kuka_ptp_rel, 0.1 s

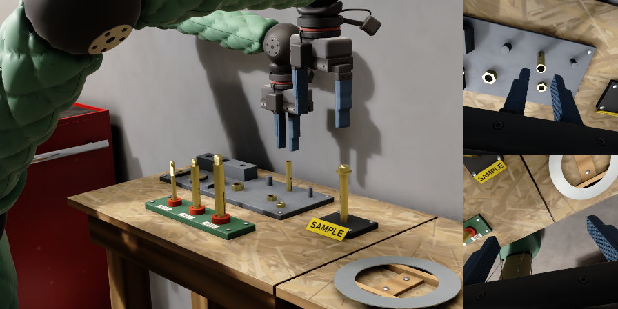R joints -12 127 27 111 127 -86 33, 621 -418 249, 0 0 -100, 0 -100 0, 110. L joints 120 19 -111 94 118 -78 82, 759 -63 105, 0 0 -100, 25 -97 0, 28. Torso joints 509. Camera -20 -1440 506, 41 87 -26, 90 -44 -5

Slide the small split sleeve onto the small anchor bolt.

L: PTP_REL {A1 -0.11, A2 -0.08, A3 -0.06, A4 0.03, A5 -0.09, A6 0.14, A7 0.09}
